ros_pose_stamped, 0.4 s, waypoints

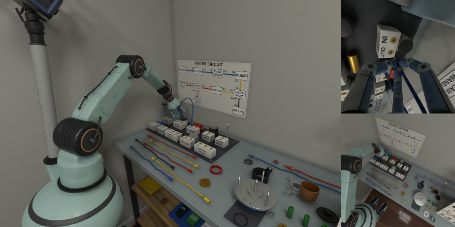R 669 193 103, 46 -16 -87, 84 -24 49, 8, tips 0 -12 145, 10 5 145, -11 6 146. Base. Camera -147 -632 590, 61 70 -38, 74 -67 -5
pose: {position: {x: 0.6692, y: 0.1926, z: 0.1031}, orientation: {x: 0.775, y: 0.579, z: 0.140, w: 0.210}}
gripper: {position: 0.0077}
thumb: {thumb_x: 0.0000, thumb_y: -0.0118, thumb_z: 0.1451}
index: {index_x: 0.0104, index_y: 0.0053, index_z: 0.1454}
middle: {middle_x: -0.0107, middle_y: 0.0056, middle_z: 0.1455}
base: {forward: 0.0000, left: 0.0000, turn_left: 0.000}

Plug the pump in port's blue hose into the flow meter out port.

pose: {position: {x: 0.6698, y: 0.1931, z: 0.0992}, orientation: {x: 0.776, y: 0.578, z: 0.141, w: 0.211}}
gripper: {position: 0.0091}
thumb: {thumb_x: 0.0000, thumb_y: 0.0061, thumb_z: 0.1341}
index: {index_x: -0.0146, index_y: -0.0068, index_z: 0.1274}
middle: {middle_x: 0.0153, middle_y: -0.0070, middle_z: 0.1265}
base: {forward: -0.0001, left: -0.0002, turn_left: 0.000}
